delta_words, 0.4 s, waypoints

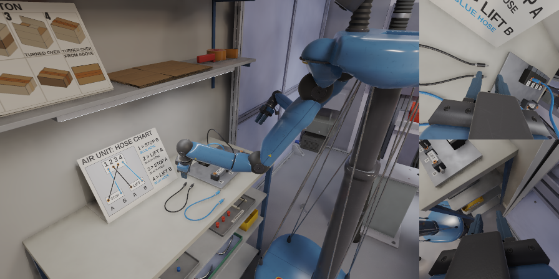R 352 693 1639, -56 77 -30, -48 0 88, 32. L -116 719 1041, -6 89 45, 30 -41 86, 32. Base. Camera 810, 0 45 89, 100 0 0

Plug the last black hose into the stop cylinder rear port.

R up 1 near 1 tipaway 0 L right 4 down 3 near 10 tipaway 2 ccw 27 tipright 18 B500500500
